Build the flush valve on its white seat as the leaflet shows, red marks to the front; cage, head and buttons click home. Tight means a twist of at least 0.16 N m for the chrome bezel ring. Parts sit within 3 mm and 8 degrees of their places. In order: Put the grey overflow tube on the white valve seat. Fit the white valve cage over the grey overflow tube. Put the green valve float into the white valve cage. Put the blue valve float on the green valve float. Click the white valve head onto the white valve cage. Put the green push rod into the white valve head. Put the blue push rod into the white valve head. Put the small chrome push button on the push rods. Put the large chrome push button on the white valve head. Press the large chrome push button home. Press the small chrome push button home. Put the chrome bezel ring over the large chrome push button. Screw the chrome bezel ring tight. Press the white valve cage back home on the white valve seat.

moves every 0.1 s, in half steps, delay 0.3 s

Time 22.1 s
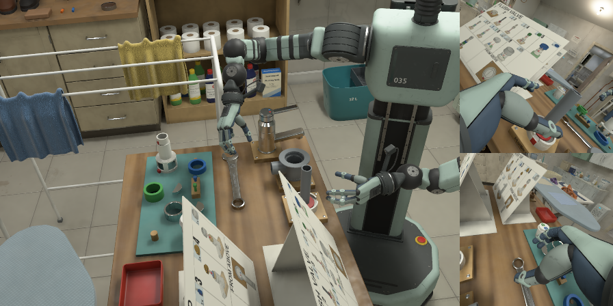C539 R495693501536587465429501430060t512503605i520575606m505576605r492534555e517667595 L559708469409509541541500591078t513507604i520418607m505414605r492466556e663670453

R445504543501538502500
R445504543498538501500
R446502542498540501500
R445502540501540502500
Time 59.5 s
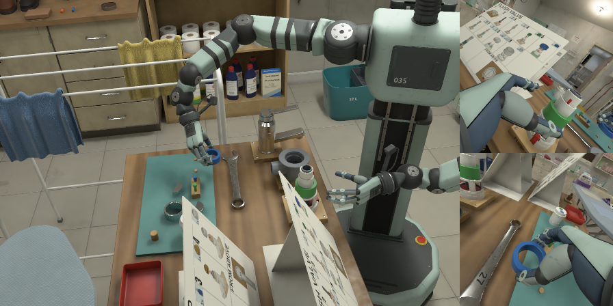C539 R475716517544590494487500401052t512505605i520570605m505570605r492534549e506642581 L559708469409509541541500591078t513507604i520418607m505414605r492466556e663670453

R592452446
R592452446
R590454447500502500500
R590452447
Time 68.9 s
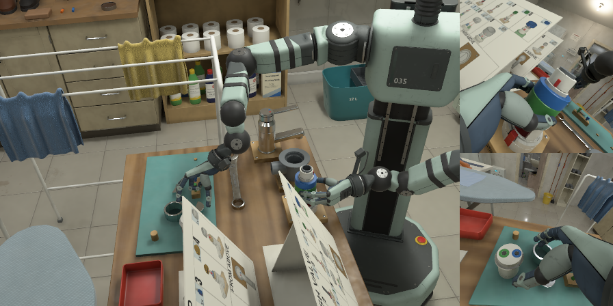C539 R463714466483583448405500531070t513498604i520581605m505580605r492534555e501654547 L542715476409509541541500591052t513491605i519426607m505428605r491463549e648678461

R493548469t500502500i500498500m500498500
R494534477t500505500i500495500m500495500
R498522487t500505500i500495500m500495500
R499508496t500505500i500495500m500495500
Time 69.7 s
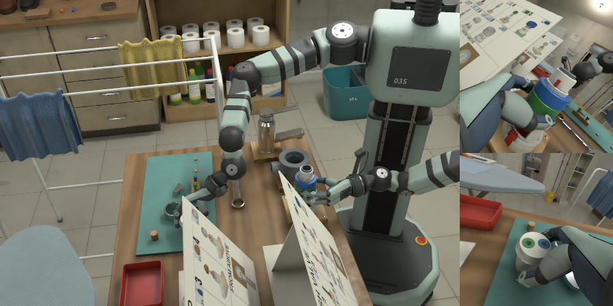C539 R460728457483583448405500531058t513504604i520575605m505574605r492534555e504660536 L542715476409509541541500591052t513491605i519427607m505428605r491463549e648678461

Rt500505500i500495500m500495500
Rt500504500i500495500m500495500
Rt500504500i500495500m501500500
Rt500501500i500499500m501500500
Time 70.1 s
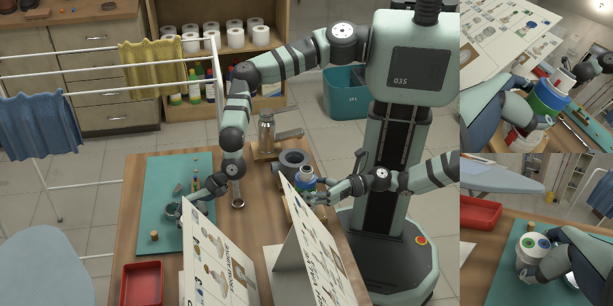C539 R460728457483583447405500531046t513510604i520568605m505568605r492534555e504660536 L542715476409509541541500591052t513491605i519427607m505428605r491463549e648678461

Rt501514498i500494499m500494498r500500499
Rt502527494i499488498m499487497r500500497
Rt503535489i498483496m499483495
hold
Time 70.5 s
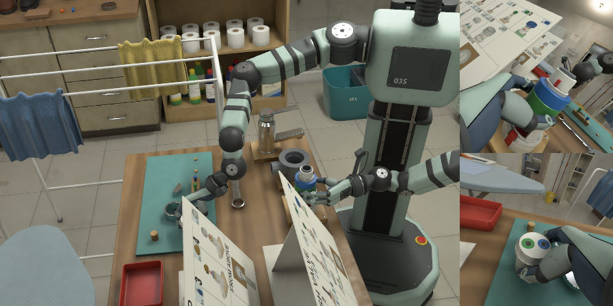C539 R460728457483583447405500531043t513511605i520566605m506567605r492534555e504660536 L542715476409509541541500591052t513491605i519427607m505428605r491463549e648678461

Rt503535488i498481495m500481494r500500498
R501496502r500500498
R501486502r500500498 L500502500
R503474501500498500500 L500506500
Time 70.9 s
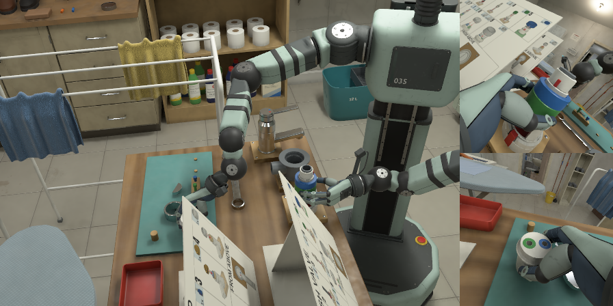C539 R460728457483583447405500531039t513514604i520565605m505566605r492534552e504660536 L542715476409509541541500591052t513491605i519427607m505428605r491463549e648678461

R508456502500492500500t503532490i498483496m499483495r500500498 L501510502
R515446504500484500500t502525494i499487498m500486497 L501514502t502461488r500500498
R522452507500474500500t503528492i499485497m500485496r500501498 L501516502
R528468509500466500500t503532490i499483496m500483495 L501518502
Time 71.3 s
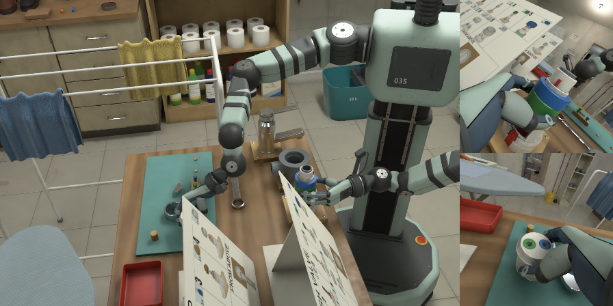C539 R461724457483583447404500530039t513514604i520564605m505565605r492534550e503659537 L542715476409509541541501591052t513491605i519427607m505428605r491463549e648678461

R531478510500462500500t503535488i498481496m499481494
R534482510500462500500r500501499
R533482509500462500500
R533482509500460500500t504535488
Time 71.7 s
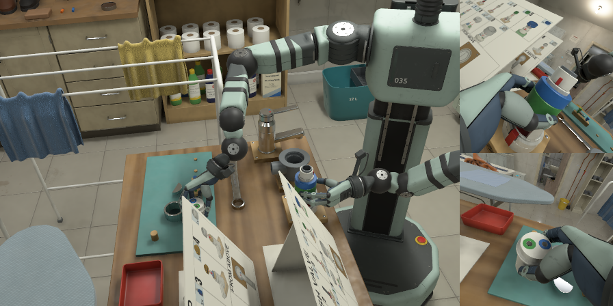C539 R466716458494583445401500510039t513514604i521564605m505566605r492535548e501654545 L542716476409508541541501591052t515491605i520427607m506428605r491463548e648679462

R533482509500460500500
R533482509499462498500 Lt498461488i499511500
R533482509499462498500
R532480507500460500500
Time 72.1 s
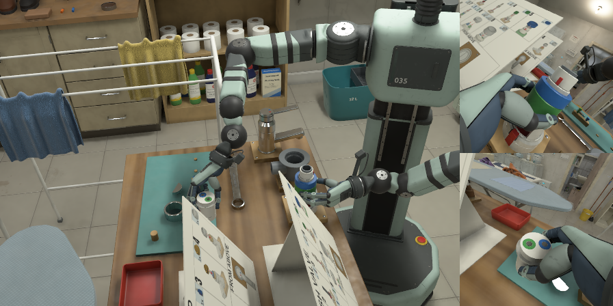C539 R472713460507583445401499486039t513514604i520564605m505565605r492535547e500651556 L542716476409508541541501591052t516491605i520427607m506428605r491463548e648679462

R532480507500460500500
R532482507500462500500
R533482509500462500500
R532482507501462497500
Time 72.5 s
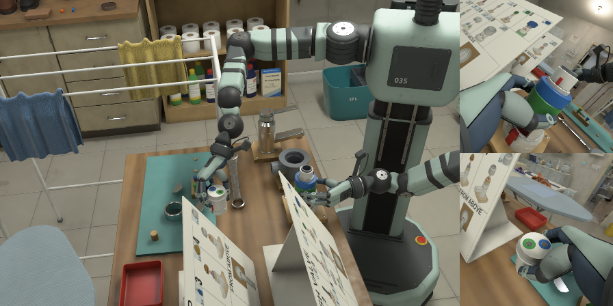C539 R480708462524583450410499456039t513513604i520564605m505565605r492535547e501649563 L542716476409508541541501591052t515491605i520427607m506428605r491463548e648679462

R532482507501462497500
R532482507500462500500
R533482506500460500500
R533480506500460500500
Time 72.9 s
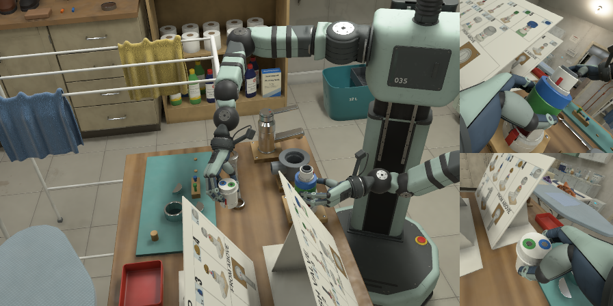C539 R488705464537583459426500433039t513513604i520564605m505565605r492535547e501647567 L542716476409508541541501591052t515491605i520427607m506428605r491463548e648679462

R535482505500462500500 Lt497461488i499511500
R533482506500462500500
R533480506500462500500
R533480506500460500500
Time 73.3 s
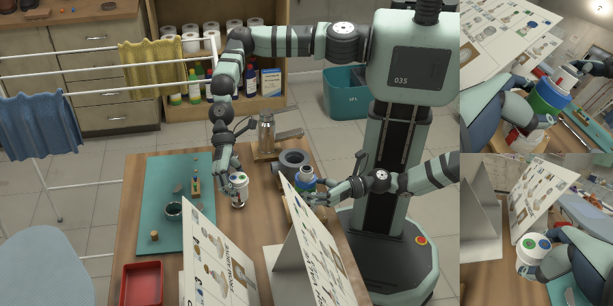C539 R495701465547583471447500415039t513513604i520564605m505565605r492535547e501647567 L542716476409508541541501591052t515491605i520427607m506428605r491463548e648679462

R533482506500460500500
R535482505502462499500
R536482507502462499500
R536482507500462500500e498506465
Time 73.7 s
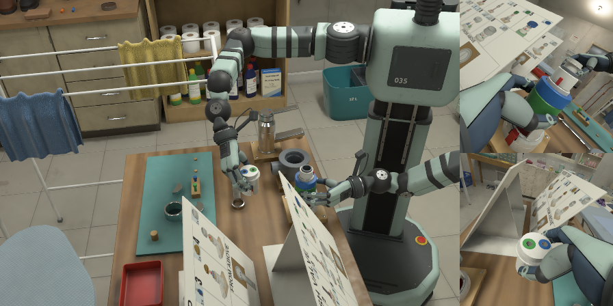C539 R501698467552583483469499405039t513513604i520564605m505565605r492535547e501646565 L542716476409508541541501591052t515491605i521427607m506428605r491463548e648679462

R533482506500462500500
R535484505502462499500 Lt496461488
R535482505500460500500
R536482507500460500500
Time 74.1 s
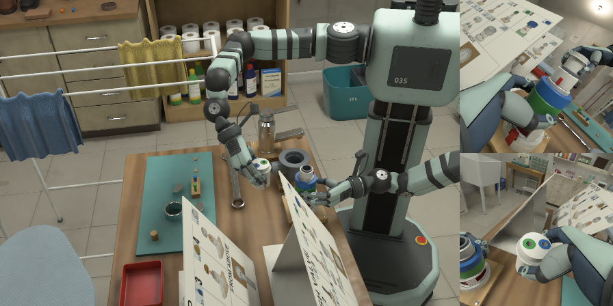C539 R510694469555583500500499400039t513513604i520564605m505565605r492535547e500646559 L542716476409508541541501591052t515491605i521427607m506428605r491463548e648679462

R536482507500462500500
R538482505502462499500
R538482505502460499500
R536482507500460500500e510468447
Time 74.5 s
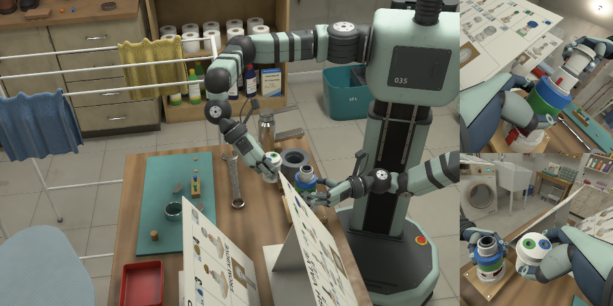C539 R517690470553583515528499404039t513513604i520564605m505565605r492535547e500646550 L542716476409508541541501591052t515492605i521427607m506428605r491463548e648679462

R536482507500462500500e513460452
R536480507500462500500e516458450
R538482505500462500500e520464445
R538482505500462500500e524460444
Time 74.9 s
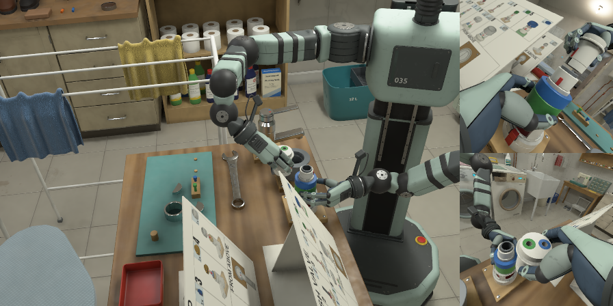C539 R524687472547583529554499416039t513513604i520564605m505565605r492535547e502642539 L542716476409508541541501591052t515492605i521427607m506428605r491463548e648679462

R537484508501462502500e527458447
R537482508501462502500e532450448 Lt501461488i498512500m498522494
R536482507500464500500e535450452
R533486506500466500500e537454455
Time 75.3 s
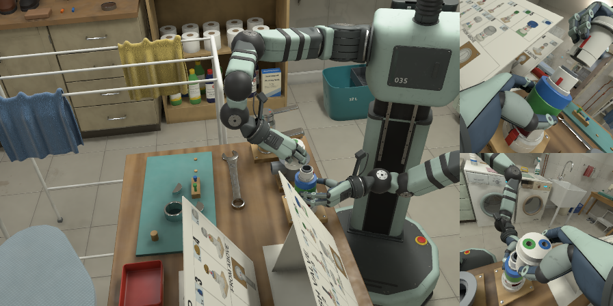C539 R532683474537583541575499434039t513513604i520564605m505565605r492535547e505634529 L542716476409508541541501591052t515492605i521427607m506428605r491463548e648679462

R526508506502474499500e526474467
R516528506502482499500e512494482
R508534504e502508492 L498516501
R504528502e498512497
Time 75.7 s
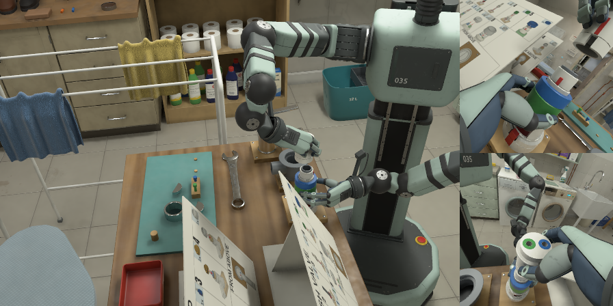C539 R538680475525584549589500455039t513513604i520564605m505565605r492535547e512624520 L542716476409508541541501591052t516491605i520427607m506428605r491463548e648679462

R500518500
hold
hold
hold
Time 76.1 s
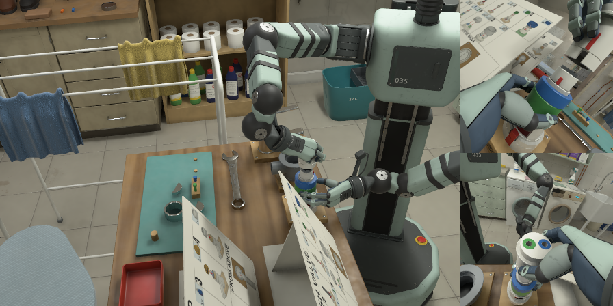C539 R540686476523583551591500460039t513513604i520564605m505565605r492535547e513624518 L542716476409508541541501591052t516492605i520427607m506428605r491463548e648679462

hold
R498500501
R496502501
hold
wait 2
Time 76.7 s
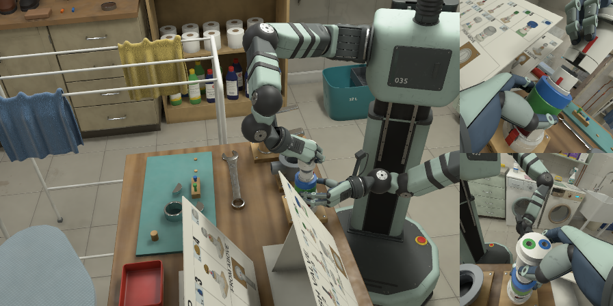C539 R540687476523583551591500459039t513513604i520564605m505565605r492535547e513624518 L542716476409508541541501591052t516492605i520427607m506428605r491463548e648679462

R498502501498502501500
R498504501497506499500
R498508501497506499500e485508520
R498512501497506499500e488506518
R500516500497504499500
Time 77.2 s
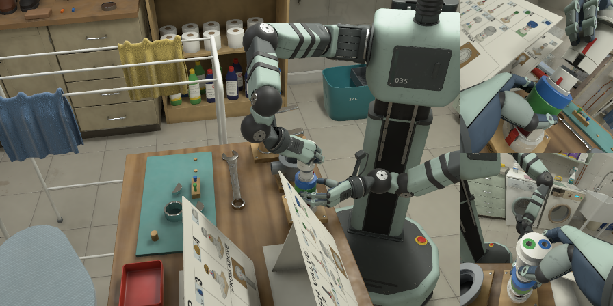C539 R539687476523583550591500459039t513513604i520564605m505565605r492535547e513625518 L542716476409508541541501591052t516492605i520427607m506428605r491463548e648679462

R500520500
R500522500
R498522501
R498522501
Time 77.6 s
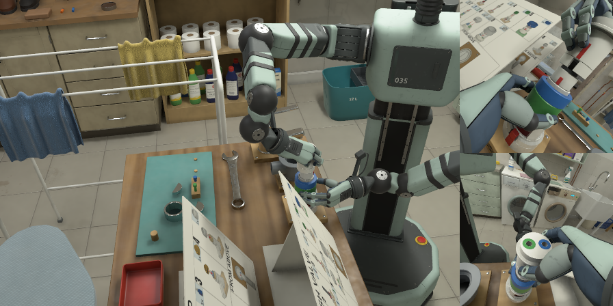C539 R539689476525584547589499455039t513513604i520564605m505565605r492535547e510626522 L542716476409508541541502591052t516492605i520427607m506428605r491463548e648679462

R498520501
R496520501
R496524501
R497526502i497481495m500482495r499501499
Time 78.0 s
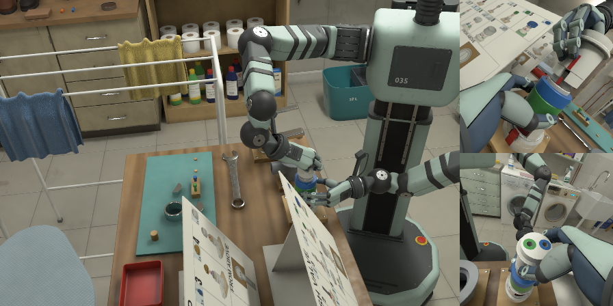C539 R540693476525584547589498455039t513514604i520564605m505565605r492535547e509629522 L542716476409508541541502591052t516492605i520427607m506428605r491463548e648679462

R495528503
hold
R495518503
R495514503
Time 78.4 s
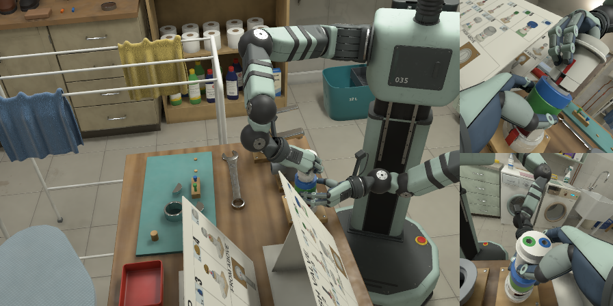C539 R540696475526584547589498455038t516514604i521564605m505565605r492536547e509630521 L542716476409508541541502591052t516491605i520427607m506428605r491463548e648679462

R495508503
R495502503
R495500503
R497500502
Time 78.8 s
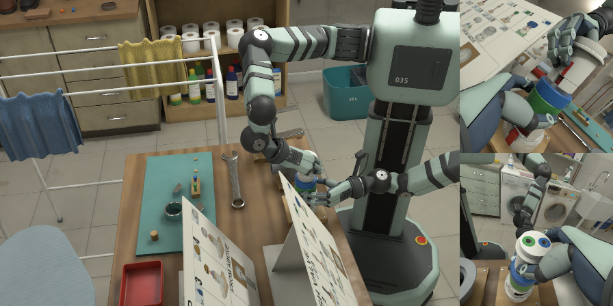C539 R540696475526584547589498455038t517514604i520564605m506565605r491536546e509630521 L542716476409508541541502591052t516491605i520427607m506428605r491463548e648679462

R497500502
hold
hold
R497498502t500529492i499485497m500485496
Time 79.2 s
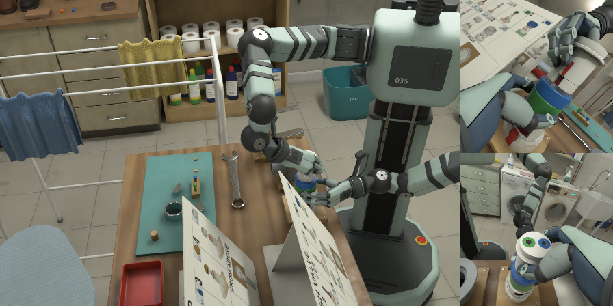C539 R540696476525584547589498455039t516514604i520565605m505565605r491536546e509630522 L542716476409508541541501591052t516491605i520427607m506428605r491463548e648679462

Rt500524494i499487498m500487497
R497496502t500521495i499489498m500489497
R497494502t500518496i499490498m500490497
Rt500516497m500491498
Rt500514498i499491499
Rm500491498
Rt501513498
Rt501510499i499493500m500493499
Rt500503500i500498500m500498500
Rt500499500i500500499m501500500
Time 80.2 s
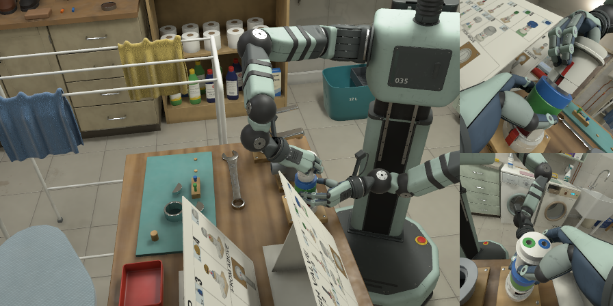C539 R540696476525585547589499455041t515513605i520566606m505567606r491536546e509630522 L542716476409508541541501591052t516491605i520427607m506428605r491463548e648679462

Ri500500499m500501500
R498496501t500499500i500501500
Rt500499500m500500499
Rt500497499i500502500m500502499
Rt499493500i500506500m500506500r500499502
Rt499491500i500510500m500510500r500499504
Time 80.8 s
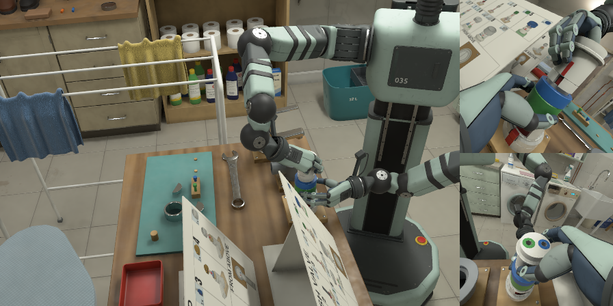C539 R540695476525585547589499455044t515512605i520569605m505569606r491536546e509629522 L542716476409508541541501591052t516491605i520427607m506428605r491463548e648679462

Rt499490500i500511500m500510500r500499504
Rt499492500i500507500m500507500r500499505
Ri500502500m500503500r501499504
Rr501499504
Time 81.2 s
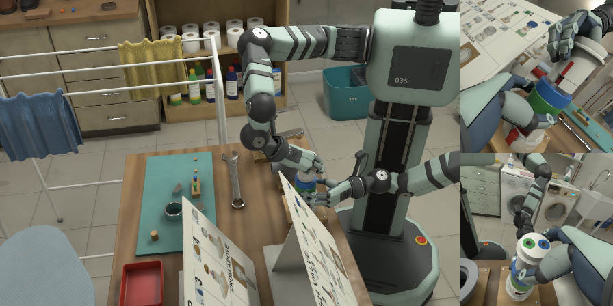C539 R540695476525584547589499455060t514504605i520577606m505576605r491535549e509629522 L542716476409508541541502591052t516491605i520427607m506428605r491463548e648679462

hold
hold
R498490497
R494476492
R489456484
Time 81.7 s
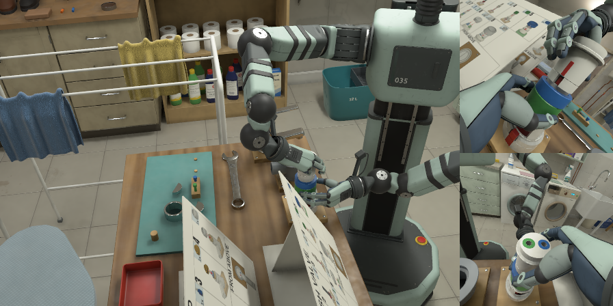C539 R540695476525584547589499455071t513498605i520581606m505581605r492534555e509629522 L542716476409508541541501591052t516491605i520427607m506428605r491463548e648679462

R482440478
R459438483495508503500
R435452494490516507500t500501500i500499500m500498500
R414490516487522509500t500504500i500496500m500495500
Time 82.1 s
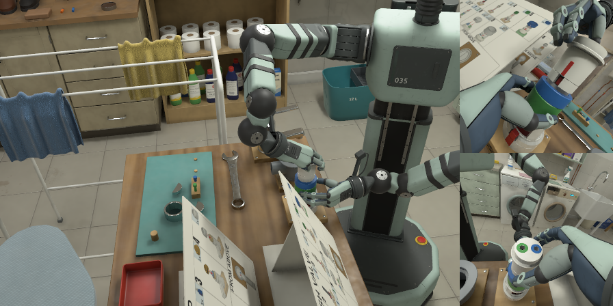C539 R538688473525584547589498455071t513498605i520581606m505581605r492534555e511626520 L542716476409508541541502591052t516492605i520427607m506428605r491463548e648679462

R407526531485524510500t500507500i500492500m500492500
R404546537484526511500t500510500i500490500m500490500
R406548536485528513500t500510500i500489500m500489500
R407546535485528513500t500510500i500490500m500489500
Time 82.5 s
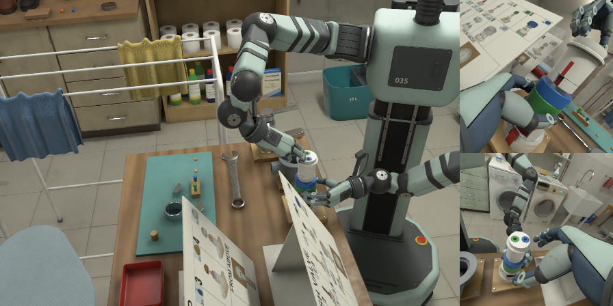C539 R524682473526589538584499445065t513500605i520578606m505578605r492534555e512619523 L542716476409508541541501591052t516492605i520427607m506428605r491463548e648679462

R407546535486526515500t500510500i500490500
R406548536487526516500t500508500i500495500m500495500
R407546535487526516500t500503500i500496500m500496500
R410546536487528516500m500499500
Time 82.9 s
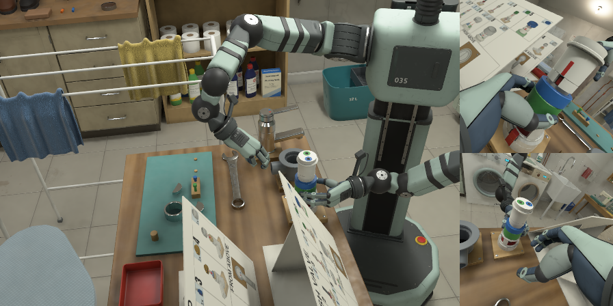C539 R504692480524594522571499430040t513512605i520565606m505564605r492534555e505626537 L542716476409508541541501591052t516492605i520427607m506428605r491463548e648679462

R410548536488528518500t500504499i500496499m500497499
R409546534489528520500t499502500i500499500m500499500
R409546534491526518500
R420542532493524517500
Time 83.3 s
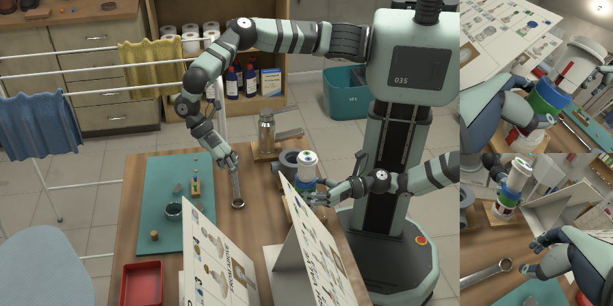C539 R485702487516598510556499417030t513517605i520560606m505560605r492534555e502632548 L542716476409508541541501591052t516492605i520427607m506428605r491463548e648679462

R431536526493520515500i500501500
R452524519495514511500
R471516511497510507500
R488508504
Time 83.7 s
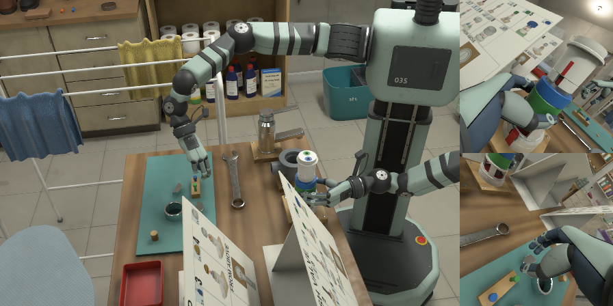C539 R467711494504600502540500408028t512519605i520559606m505559605r492534555e501638554 L542716476409508541541501591052t516492605i520427607m506428605r491463548e648679462

R496502501
hold
hold
hold
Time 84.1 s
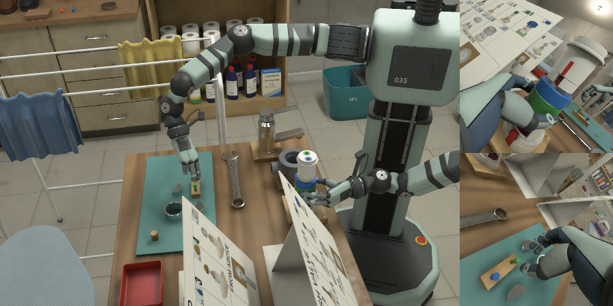C539 R461714496501600500535500406028t512519605i520560606m505559605r492534555e500640556 L542716476409508541541502591052t516492605i520427607m506428605r491463547e648679462

hold
R502500499
R503500498
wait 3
R500510500
